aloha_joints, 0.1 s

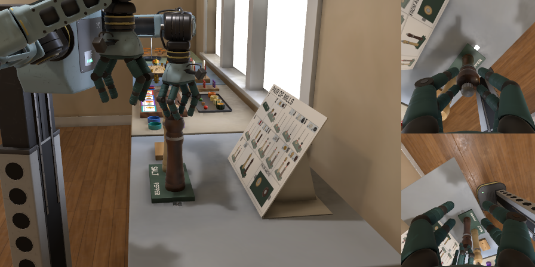R joints 117 95 -89 130 -73 112 51, 314 -361 342, 0 0 -100, -98 21 0, 48, tips 18 -32 131, 19 32 131, -19 32 131, -19 -32 131. L joints 92 -6 -87 79 -88 93 -42, 392 -124 246, 0 0 -100, -61 -80 0, 32, tips 19 25 131, 19 -24 131, -19 -24 131, -19 24 131. Torso joints 751. Base. Camera 572 -1211 542, -10 95 -31, 99 11 1
[1.608, -0.107, -1.519, 1.387, -1.544, 1.624, -0.725, 0.29, 0.019, 0.025, 0.131, 0.019, -0.024, 0.131, -0.019, -0.024, 0.131, -0.019, 0.024, 0.131, 2.038, 1.651, -1.561, 2.267, -1.281, 1.952, 0.887, 0.43, 0.018, -0.032, 0.131, 0.019, 0.032, 0.131, -0.019, 0.032, 0.131, -0.019, -0.032, 0.131, 0.751, 0.000, 0.000, 0.000]

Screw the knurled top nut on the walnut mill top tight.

[1.613, -0.065, -1.523, 1.420, -1.535, 1.620, -0.061, 0.29, 0.019, 0.025, 0.131, 0.019, -0.024, 0.131, -0.019, -0.024, 0.131, -0.019, 0.025, 0.131, 2.038, 1.651, -1.561, 2.267, -1.281, 1.952, 0.887, 0.43, 0.018, -0.032, 0.131, 0.019, 0.032, 0.131, -0.019, 0.032, 0.131, -0.019, -0.032, 0.131, 0.751, 0.000, 0.000, 0.000]
